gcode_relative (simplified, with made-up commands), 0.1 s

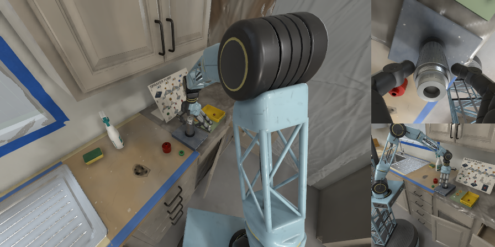R 628 288 1044, -1 0 -100, -11 -99 0, 60, tips 0 -43 167, 30 124 157, 0 41 169, -30 124 157. Base. Head 10 44. Camera 21 217 1640, 71 12 -70, 17 -99 0

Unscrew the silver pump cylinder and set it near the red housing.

G91 G1 X0.0 Y0.0 Z0.0 A-0.2 B-0.1 C-9.5 S59.8
